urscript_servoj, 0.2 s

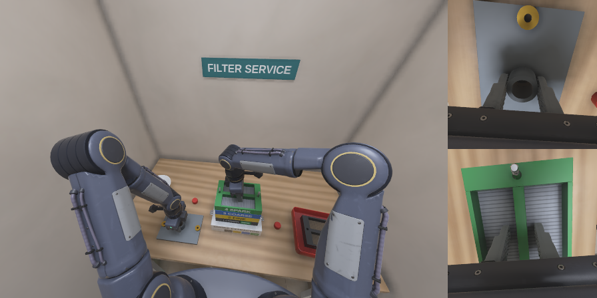R joints -20 43 23 93 -41 75 -29, 424 -13 972, 0 -21 -98, -100 -1 0, 34. L joints 3 33 -11 129 -45 19 -58, 333 254 811, -1 0 -100, 100 1 -1, 39. Torso joints 516. Base. Camera 57 12 1539, 75 10 -65, 13 -99 0
servoj([-0.3457, 0.7566, 0.4096, 1.6268, -0.7238, 1.3063, -0.4976]) # right
rq_move(176) # right
servoj([0.0519, 0.5796, -0.1917, 2.2585, -0.7891, 0.3365, -1.0184]) # left
rq_move(164) # left
set_torso([0.516])
set_base([0.000, 0.000, 0.0000])

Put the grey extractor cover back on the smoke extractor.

servoj([-0.3459, 0.7558, 0.4098, 1.6279, -0.7238, 1.3059, -0.4970]) # right
servoj([0.0685, 0.5153, -0.1463, 2.2648, -0.7506, 0.4017, -1.0547]) # left
rq_move(185) # left
